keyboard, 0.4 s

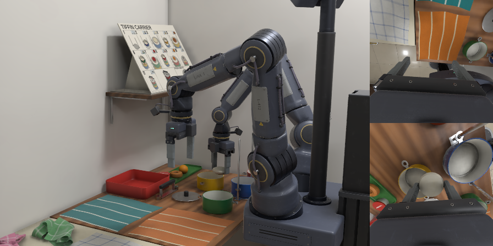R 147 533 1845, 0 100 1, 61 1 -79, 65. L -9 378 1417, 0 100 0, 47 0 88, 110. Base. Camera 625, 0 18 98, 100 -1 0

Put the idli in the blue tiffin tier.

R> d49 s29 e2 x1
